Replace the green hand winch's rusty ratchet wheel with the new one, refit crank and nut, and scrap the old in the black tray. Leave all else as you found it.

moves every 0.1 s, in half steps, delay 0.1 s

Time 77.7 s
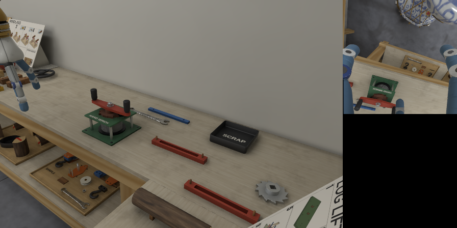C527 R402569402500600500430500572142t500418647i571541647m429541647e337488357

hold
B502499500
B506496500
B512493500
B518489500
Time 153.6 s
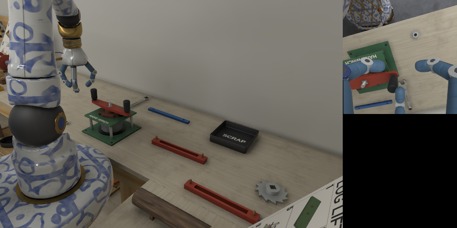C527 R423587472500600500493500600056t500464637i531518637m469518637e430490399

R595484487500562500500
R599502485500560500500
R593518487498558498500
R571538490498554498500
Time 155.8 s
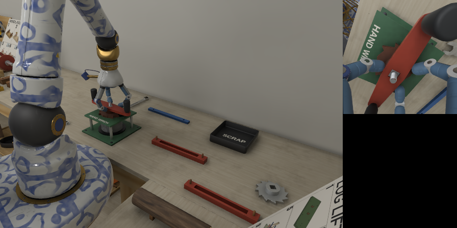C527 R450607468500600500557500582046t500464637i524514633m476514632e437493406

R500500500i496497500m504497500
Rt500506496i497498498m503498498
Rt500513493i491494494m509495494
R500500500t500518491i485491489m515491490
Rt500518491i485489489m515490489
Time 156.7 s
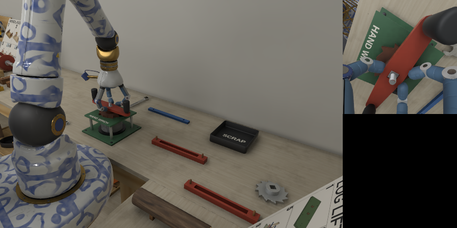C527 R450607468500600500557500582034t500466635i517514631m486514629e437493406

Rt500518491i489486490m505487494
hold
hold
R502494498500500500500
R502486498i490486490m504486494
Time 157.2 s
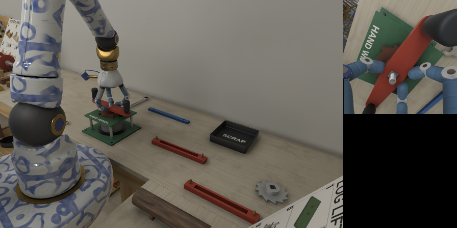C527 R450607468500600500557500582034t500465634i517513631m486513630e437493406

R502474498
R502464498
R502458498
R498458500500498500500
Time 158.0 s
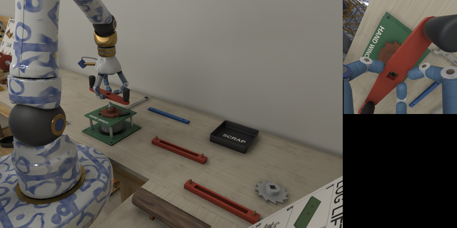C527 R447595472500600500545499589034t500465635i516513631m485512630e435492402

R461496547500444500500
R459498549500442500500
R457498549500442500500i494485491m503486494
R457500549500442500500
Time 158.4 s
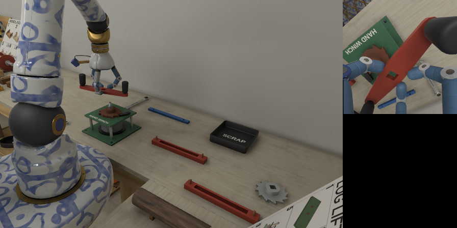C527 R439595482500600500505500600034t500464635i516513631m485512631e436495410

R457498549500442500500
R457500549502442500500
R459504549502444502500i495484491m502486494
R459512549502444502500
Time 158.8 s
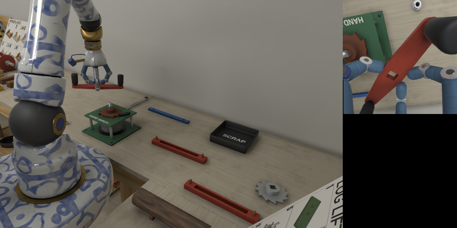C527 R430596492500600500463500593034t500464635i516513631m485512631e436499419

R461534547500446500500
R463558543500448500500
R464582540500450500500
R466594538502454500500
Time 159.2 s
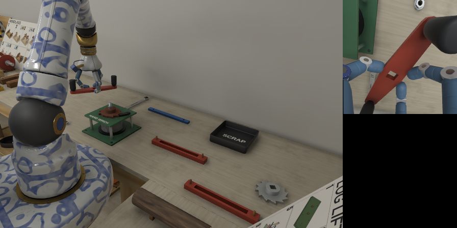C527 R422608502500600500431500572034t500464635i516512631m485511631e436508431

R473590531502464500500
R482576520502476502500
R491558509502486500500
R496542502
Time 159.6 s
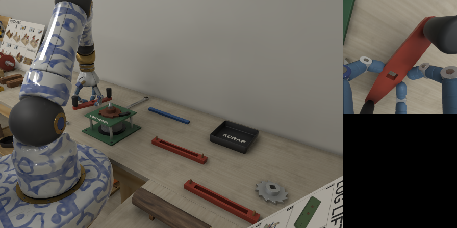C527 R418625507500600500418500557034t500464635i516512631m485511631e436518441

R500526500
R502514498
hold
hold
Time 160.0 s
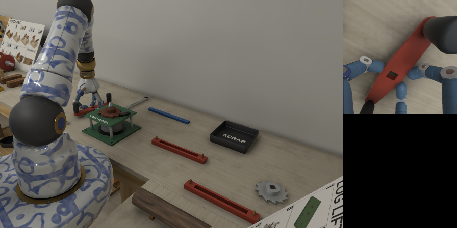C527 R418629507500600501418500557034t500464635i516512631m485511630e435520442

hold
R500498500
hold
R500500500
R500502498
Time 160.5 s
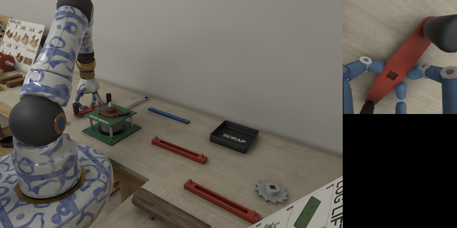C527 R418629507500600501418500557034t500464635i516512631m485511630e435520443

R500502498
R500502500
R502504500
R500496500
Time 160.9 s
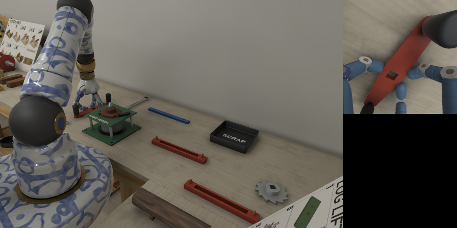C527 R418630507500600501418500557034t500464634i516512631m485511630e435520443

R500496500
hold
hold
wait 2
Rt500519492i493487491m502488495
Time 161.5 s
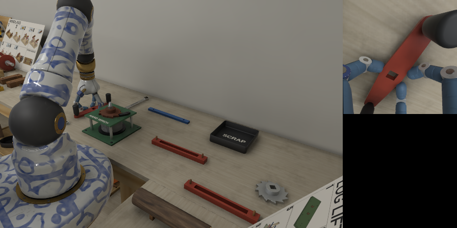C527 R418630507500600501418500557034t500464635i516512631m485511630e435520443

Rt500509496i496495496m502496498
R502494500t500499500i501500500m500499500
Ri501500500m499500500
R500494498t500498502i502500500m498501500
Rt500498504i503501500m497501500
Rt500496505i504502500m497502500
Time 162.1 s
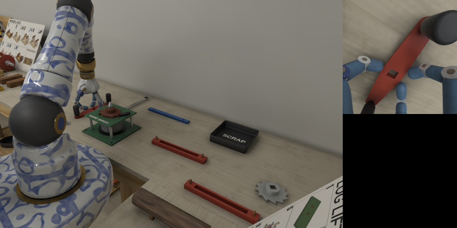C527 R418629507500600501418500557038t500461637i518513631m484512630e435520442

Rt500495508i512506506m488506506
Rt500494506i512505506m487505507
Rt500497504m489504506
Rt500498501i505501502m494502503
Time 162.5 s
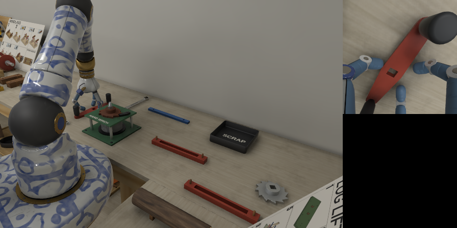C527 R418628507501600501418500557055t500460642i529518637m472517637e435520442

R502504500t500500499
R502496500t500501498
R500480500t500500497m499500500
R500460500500500502500t500499500
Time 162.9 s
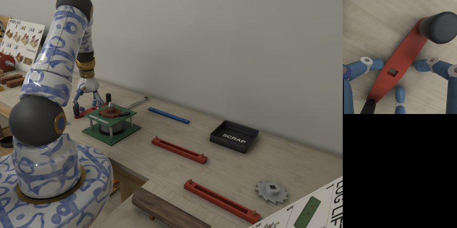C527 R418627507500600500418500557057t500462640i531518638m469518638e435519442

R500448498
R502442498t500500501i500500499
R509436489t500506496i496498495m503498495
R521430473t500508492i498499497m502498497
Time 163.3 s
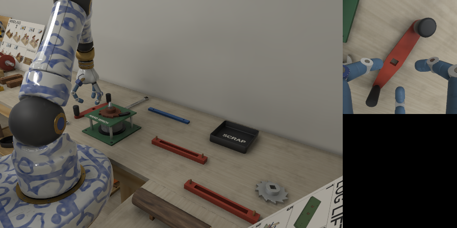C527 R418615506500600501418499557056t500462640i530517636m470518637e436513437

R535424456t500507496i495497499m505497498
R545422438t500500499i499500498m501499498
R554428429t500501499i500500499m500500499
R560438423t500502500i495497497m505497497
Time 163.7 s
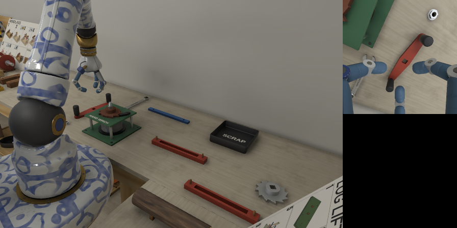C527 R427600495500600501418499557048t500467635i527516633m473516633e439501422

R563454418t500499500i500500499m500500499
R566474412t500500499i499500499m501500499
R568492412i503502500m498502500
R567504416t500501498
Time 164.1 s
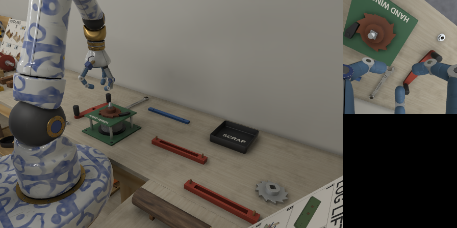C527 R441593477499600501418499557046t500468634i526515632m474515632e440493404

R554518431t500500499
R535536454
R518550478m499500500
R507558493
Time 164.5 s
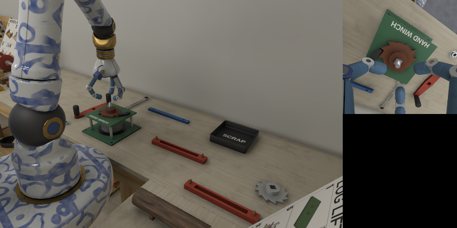C527 R448600466499600501418499557048t500468633i528516632m473516632e440491399

R502554498
R500544500
R500530500
R500518500
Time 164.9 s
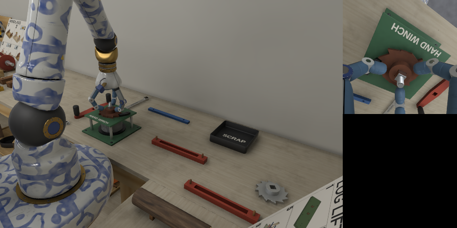C527 R449609466499600500418499557048t500468633i528516632m472516632e443494405

R500508500
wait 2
Ri499499500m501500500
Rt500504500i495497500m504497500
hold
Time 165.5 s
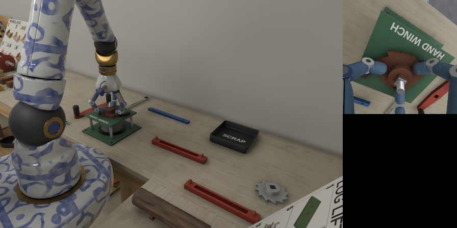C527 R449611466499600500418499557048t500468633i528516632m472516632e443494405

Rt500504500m504497500
Ri496498500m504498500
Rt500506500i496498500m504498500
Ri501500500m504498500
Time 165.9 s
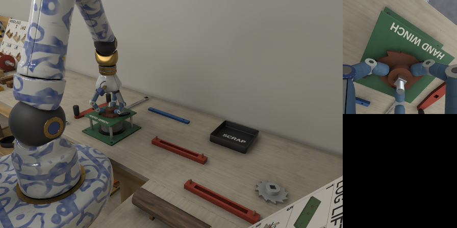C527 R449610466499600500418499557037t500472633i523513633m477513632e443494405

Rt500500499i501500500m504498500
R500502500t500502498i495497498m504498498
R500502500498500500500t500506496i488493494m509494494
Rt500510495i485491491m512493492
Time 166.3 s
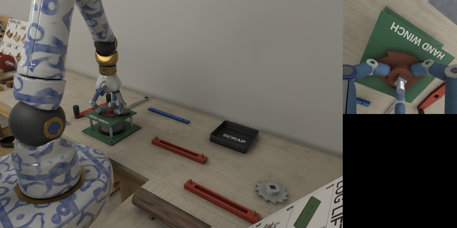C527 R449611466499600500418500557033t500474632i522513632m480512632e443494406

Ri487492492
Rm511494494
hold
hold
Rt500508496
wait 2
R500494500
R500486500
R500474500t500509496i487492492m512493493
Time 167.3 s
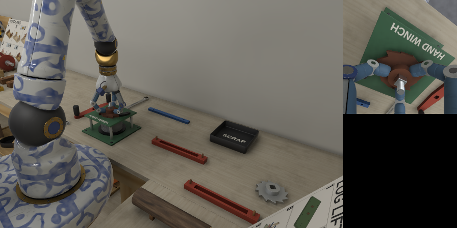C527 R449610466499600499418500557032t500475632i522513632m480511632e443494405

R500466498t500510494i485491490m513492491
R500460500t500512494i483490489m515491490
R500458500t500512493i483489488m516491489
R500456500
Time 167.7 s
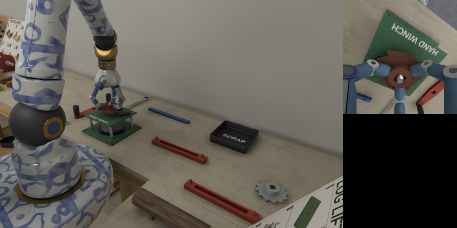C527 R449603466499600499418500557032t500475632i521513632m480511632e441492401

R502456500
R512460499
R528468497
R560480495500502500500
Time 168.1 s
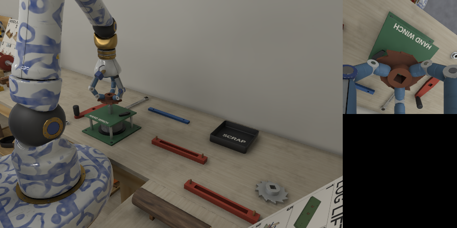C527 R450595466499600499418500557032t500475632i521512632m480511632e439491397

R588492492
R608502490500502500500
R618506490
R621512488500504498500
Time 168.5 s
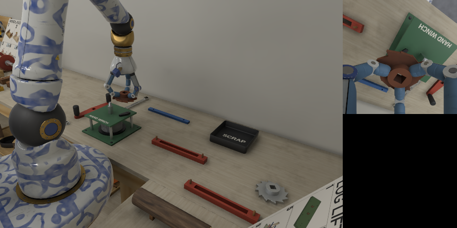C527 R469594464499600499418499558032t500475632i521512632m480511632e446492399

R621516488
R621520488500504498500
R619520488
R620520490502502498500
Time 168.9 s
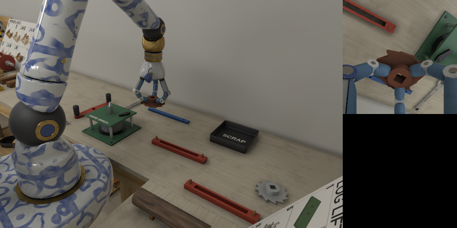C527 R494598462499600499420500560032t500475632i521512632m480511632e458497403

R619520488502502498500
R619520488500504498500
R622518490500504498500
R622520490
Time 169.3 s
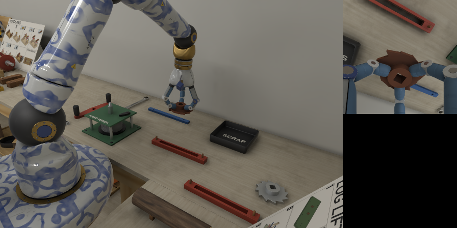C527 R519603459499600499421500561032t500475632i521512632m481511632e472505407

R620520490502502498500
R620520490502504498500
R618518490
R613520489
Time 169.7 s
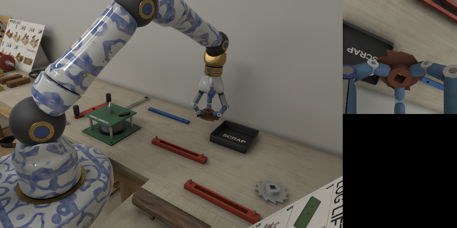C527 R545607457499600499422500563032t500475632i521512632m481511632e487519410

R604520492500502498500
R578514495
R550508498502502498500
R522502499
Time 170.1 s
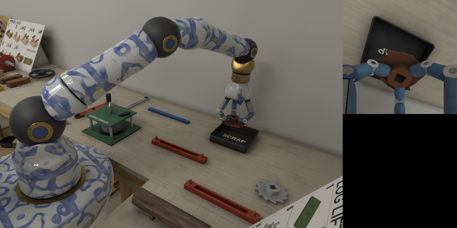C527 R564611455499600499423500564032t500475632i521512632m480511632e497535412

R508500499
hold
hold
hold
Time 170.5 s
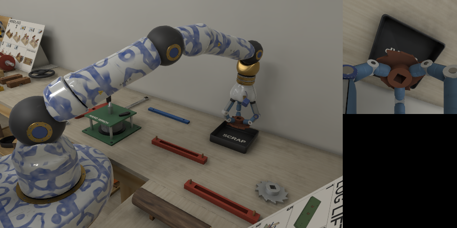C527 R566612454500600500423500564032t500475632i521512632m480511632e497536412

R498496500
R498502500i484488489
R496510498
R494526497
R493538495
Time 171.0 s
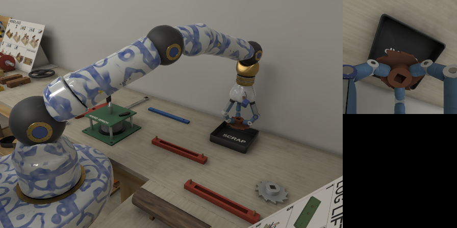C527 R565614454500600500423500564032t500475632i522512632m481511632e497536412

R493546495
R496544496
R498534500
R500520500
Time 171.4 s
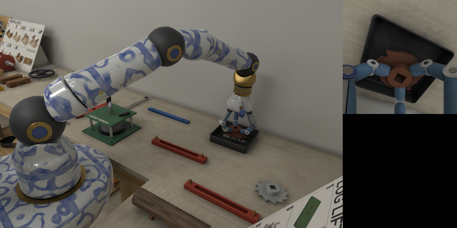C527 R564623454500600500423500564032t500475632i522512632m481511632e498538412

R500510500
hold
hold
hold
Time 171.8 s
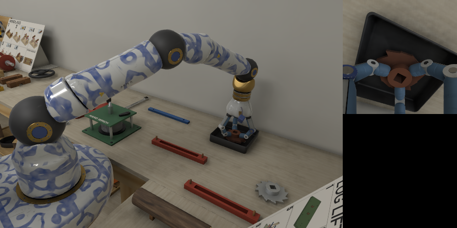C527 R564626454500600500423500564032t500475632i522512632m481511632e499539412

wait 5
R500500498
R500502498
R498504500
R498502500
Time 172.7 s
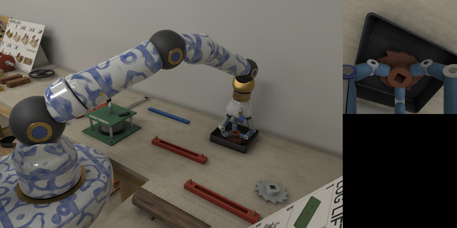C527 R564627454500600500423500564032t500475632i522512632m481511632e499539412

R500502500
R500504500
R500504500
R500504500
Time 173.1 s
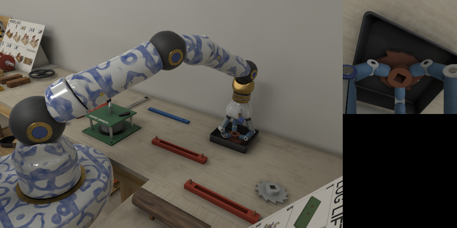C527 R564628454500600500423500564032t500475632i522512632m481511632e499539412

R500496500
Rm514490489
hold
hold
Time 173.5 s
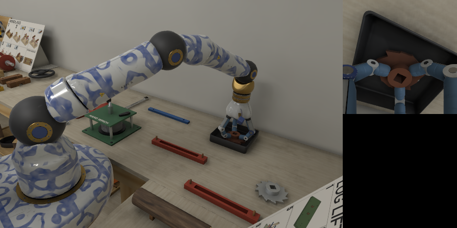C527 R564628454500600500423500564032t500475632i522512632m481511632e499539412

hold
hold
R500500498t500508496i489493494m509494494
Rt500501499i498499499m502499499
R500498500t500499500i501500500m499500500
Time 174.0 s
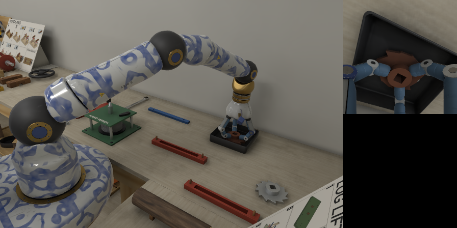C527 R564628454500600500423500564033t500474632i522512632m480511632e499539412

Rt500498500i501500500m499501500
Rt500498500i501501500m499501500
Rt500498500i502501500m498501500
Rt500494501i505503500m494504500
Rt500496500m494504500
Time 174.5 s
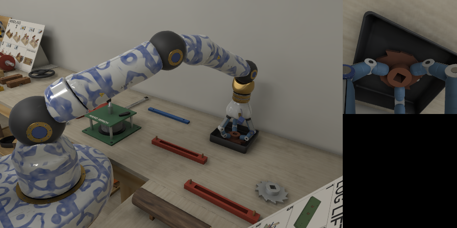C527 R564627454500600500423500564040t500470633i525514633m477513632e499539412

Ri503502500
hold
hold
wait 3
R500492500
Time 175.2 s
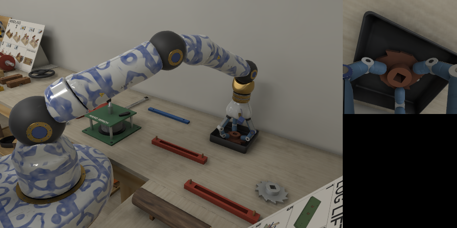C527 R564627454500600500423500564048t500468632i528516633m473516632e499540412

R500482500
R498464498
R500450496500502500500
R502438484500506500500
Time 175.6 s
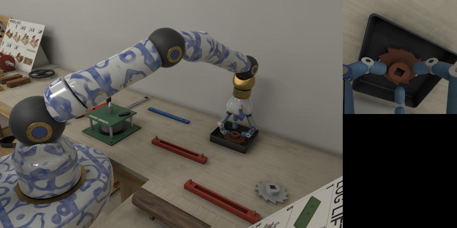C527 R564621453500600500424500564048t500468632i528516633m473516632e498536411

R506432465500510500500
R513442434500514500500
R517460405500518500500
R523480387500522500500
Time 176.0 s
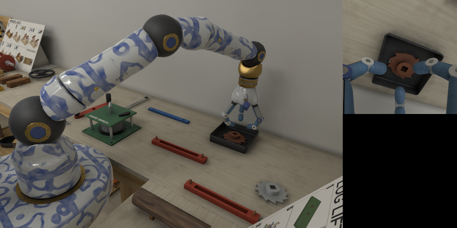C527 R566609441501600500430500572048t500468632i528516633m473516632e496527404

R524492376500522500500
R524498374500522500500
R524500374498522502500
R524500374498522502500
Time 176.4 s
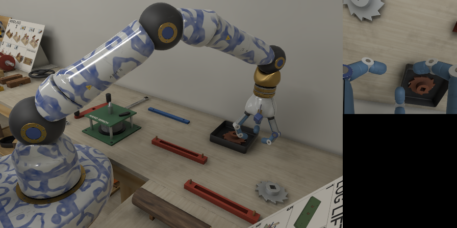C527 R571608415501600500443500582048t500468632i528516633m473516632e496522392

R524504374500522500500
R521512385500520498500
R517522403498518500500
R513528436498514500500
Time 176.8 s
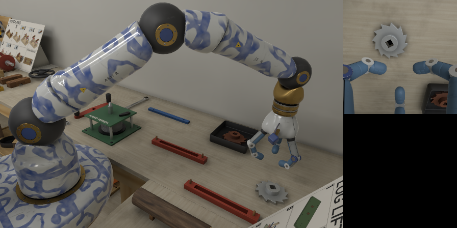C527 R575611391500600500455500589048t500468632i528516633m473516632e498523381

R508526463500510500500
R502514486
R502506496
hold
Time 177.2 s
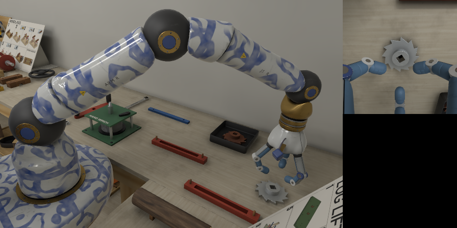C527 R576614386500600500459500591048t500468632i528516633m473516632e500525379

hold
R498506498
R494514497
R491524495
